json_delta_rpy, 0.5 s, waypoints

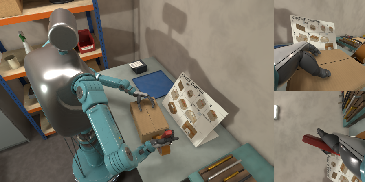R 317 -477 1054, 58 34 74, 64 -75 -15, 0, tips 65 96 79, 21 42 79, 4 43 71. L 395 -219 900, -22 -74 -63, -92 37 -10, 73, tips 19 -4 125, 22 -91 125, 6 -91 125. Base. Camera -110 -788 1795, 43 58 -70, 79 -61 -2

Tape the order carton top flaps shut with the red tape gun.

{"right": {"position": {"x": 9.4, "y": 22.0, "z": 52.4}, "rotation": {"roll": -2.7, "pitch": 0.8, "yaw": 0.2}, "thumb": {"thumb_x": -1.1, "thumb_y": -0.1, "thumb_z": 0.1}, "index": {"index_x": 0.9, "index_y": 0.4, "index_z": -10.1}, "middle": {"middle_x": 0.8, "middle_y": 1.9, "middle_z": -8.1}}, "left": {"position": {"x": -1.4, "y": 0.4, "z": -9.2}, "rotation": {"roll": 0.8, "pitch": 0.3, "yaw": 0.1}, "grip": 0.81, "thumb": {"thumb_x": -10.7, "thumb_y": 4.4, "thumb_z": -1.1}, "index": {"index_x": 0.0, "index_y": -0.2, "index_z": 0.0}, "middle": {"middle_x": -4.0, "middle_y": -1.0, "middle_z": 1.0}}, "base": {"forward": -0.1, "left": 0.1, "turn_left": 0.0}}
